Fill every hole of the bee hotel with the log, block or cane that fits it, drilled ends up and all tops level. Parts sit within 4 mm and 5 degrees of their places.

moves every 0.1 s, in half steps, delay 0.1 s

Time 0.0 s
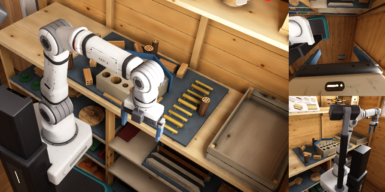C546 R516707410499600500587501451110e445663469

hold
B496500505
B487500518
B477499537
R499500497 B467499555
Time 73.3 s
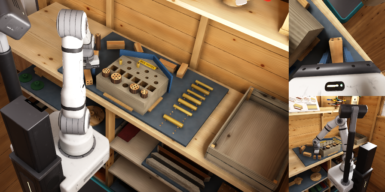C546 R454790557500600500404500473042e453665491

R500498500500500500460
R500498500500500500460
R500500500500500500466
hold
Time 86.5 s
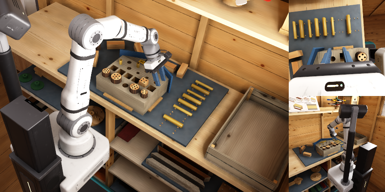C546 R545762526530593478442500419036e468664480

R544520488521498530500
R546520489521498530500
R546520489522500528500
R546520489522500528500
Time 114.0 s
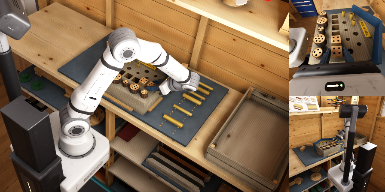C546 R531767526435560546558501581041e499674478

hold
R500482500
R502450501
R509440504496500494500
R524456514490500484500
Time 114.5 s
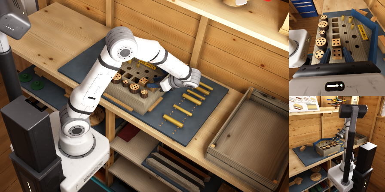C546 R532760526435561546558501581041e496672477

R538478523483500476489
R545488526480500472500
R547492527478500472500
R549494528479500470500
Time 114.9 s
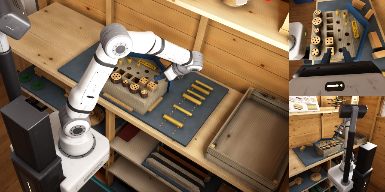C546 R540755531448577537558501582033e492670479

R549498528479500470500
R549500528479500470500
R549502526479500470500
R549502526479500470500
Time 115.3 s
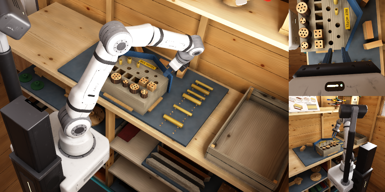C546 R551755537467592523558501582030e491671483

R549504526477500469500
R549504526477500469500
R549504526479500470500
R549504526479500470500
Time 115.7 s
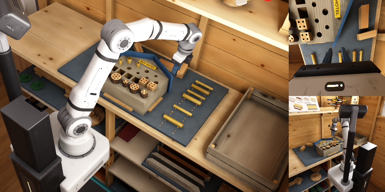C546 R562756543489599506557501582030e492673489

R549510526480500468500
R549518526480500468500
R549528526479500470500
R549538526479500470500
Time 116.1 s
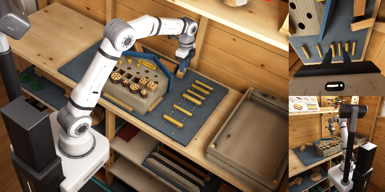C546 R573759549512599491557500582030e494676497

R549544526479500470500
R548542525477500469500
R548544525477500469500
R549544526480500468500
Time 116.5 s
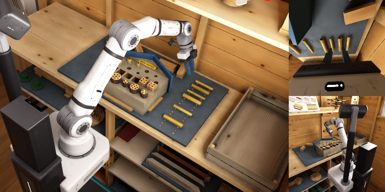C546 R584768555534591475557501582030e499683507

R548544525479500470500
R546544525481500471500
R539546521484500474500
R526546515488500483500
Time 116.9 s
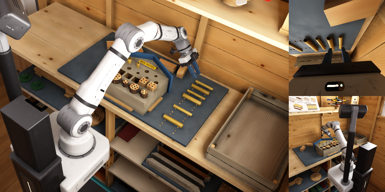C546 R593777560551578463558501582030e504694519

R513534509494500490500
R505514503
hold
hold
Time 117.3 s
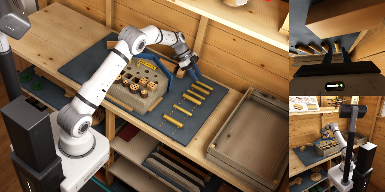C546 R597784562557571459558500582030e506701524

hold
R501510498498500499500
R501520498
R500524500
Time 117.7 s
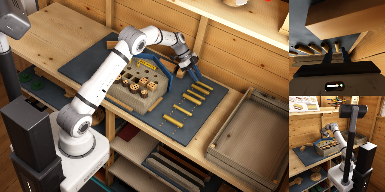C546 R597786562558570459558501582030e506701524

R500522500500500500493
R498514499
R500508500
R500504500
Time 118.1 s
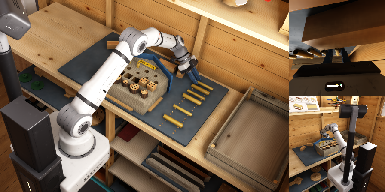C546 R597790562558570459558501582023e507703525

hold
R500500500500500500477
hold
hold
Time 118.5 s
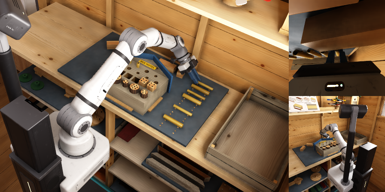C546 R597790562558570459558501582014e508704525

hold
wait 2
R496466498504500502500
R490436497510500503500
R478432494521498508500
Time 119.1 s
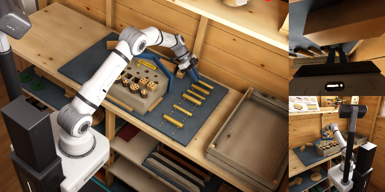C546 R596786562557572460558500582013e507702524

R468446493530498512500
R461454492534498517500
R457454492533496518500
R456454490532494522500
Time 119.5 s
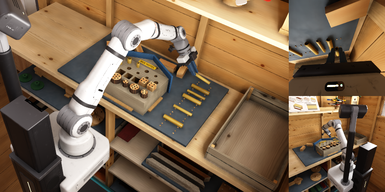C546 R589774561550584478557487581013e500689514

R454454489530494526500
R453454491527494527500
R452454490526492528500
R450454489524492529500
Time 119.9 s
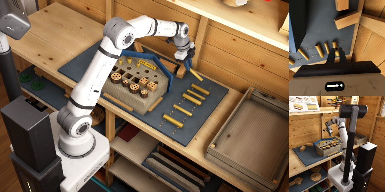C546 R579764559534594499556480580013e493678502

R450452489523492531500
R450452489523492531500
R451452487523492531500
R449452486522492533500
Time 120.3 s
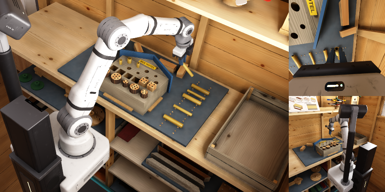C546 R570755556515598516556479580013e489672492

R451452487519492534500
R451452487519492534500
R449452486517492533500
R449454486515492534500
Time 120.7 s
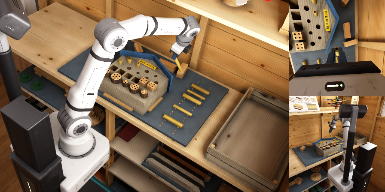C546 R557743553486594533557480580013e487670486

R452460485513492537500
R454472484510494538500
R454488484507496537500
R458512486503498535500
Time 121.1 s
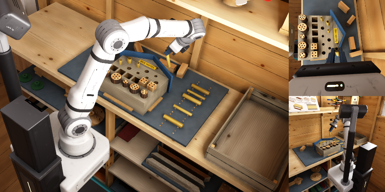C546 R547735550461583540557488581013e488670484

R466536488502498532500
R476550490501498525500
R483550494498500517500
R491532496498500508500
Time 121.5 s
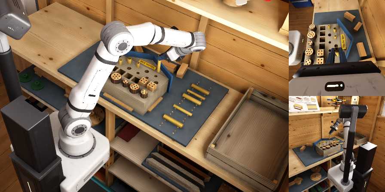C546 R540743547444572540558500582013e492672484

hold
hold
hold
R500510500
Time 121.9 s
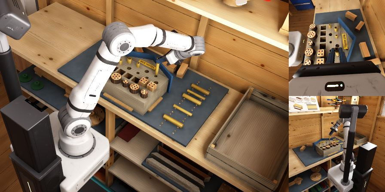C546 R539745547442571540558501582013e494672485

R498520499
R498520499
R500516500
R500510500
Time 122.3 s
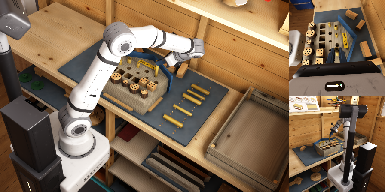C546 R539749547442571540558501582013e494673485

hold
hold
hold
R500526500
R500552500
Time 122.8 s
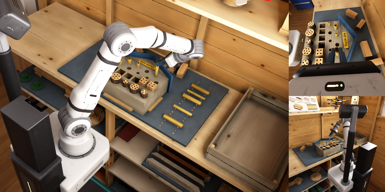C546 R539750547442571540558501582013e495673485

R500566500
R500566500
R500552500
R500534500
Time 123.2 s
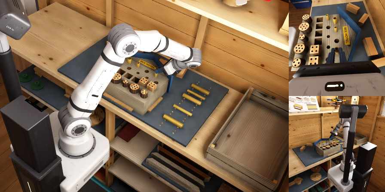C546 R539763547442571540558501582013e499676487

R498516499
hold
hold
hold
hold
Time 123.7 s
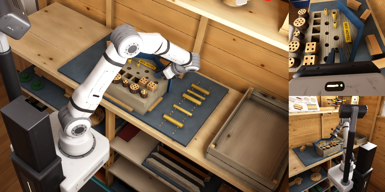C546 R539768547442571540558501582013e501677488

R501500498500500500510
R501500498500500500509
R500500500
hold
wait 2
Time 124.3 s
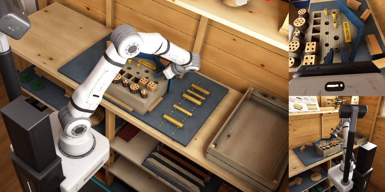C546 R539768547442571540558501582022e501677488

R500480500
R500448500
R506436510498500499500
R520450528497498496500
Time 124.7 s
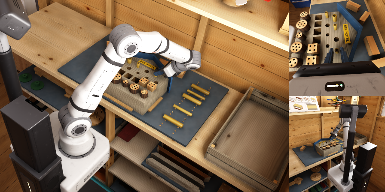C546 R539762547442571540558501582022e499676487

R536472553494496490527
R553488575491496487500
R559496584490496484500
R558504582490496484500
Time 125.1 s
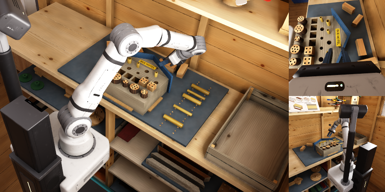C546 R546755558446577535556501583033e501679493

R551524574492498485500
R544552564495498488500
R540574555494498490500
R537582552494498490500
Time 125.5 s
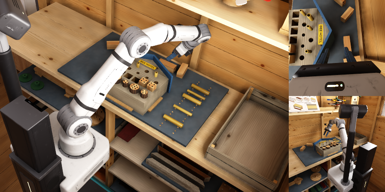C546 R558760574454584528554501584049e510690505

R530576544495498491500
R521564530497498492500
R513544515
hold
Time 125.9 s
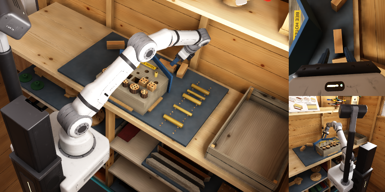C546 R564777583459588523552502585049e516702514

R500502500
hold
hold
R500518500
